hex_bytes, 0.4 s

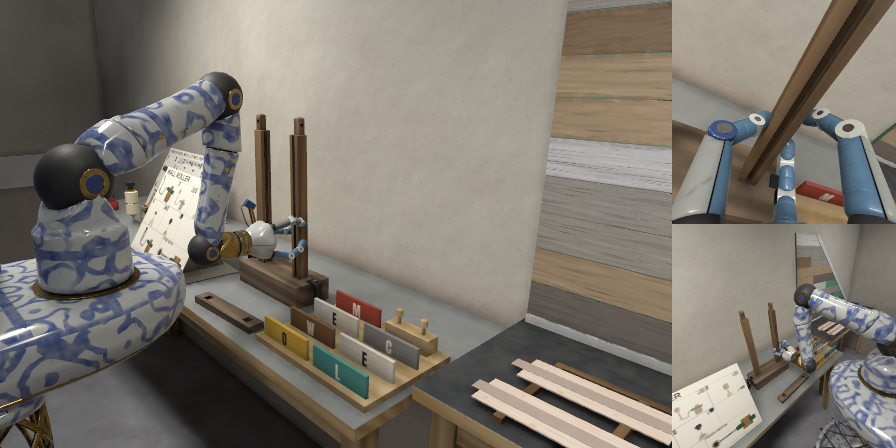R -92 356 1174, 75 5 66, 66 4 -75, 36, tips 0 -24 149, 24 15 147, -19 16 146. Base. Camera 497, 0 27 96, 100 -2 0

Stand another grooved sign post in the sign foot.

7FF8277E7800800800BAE8006C488984286F82A7DF88181F800800800
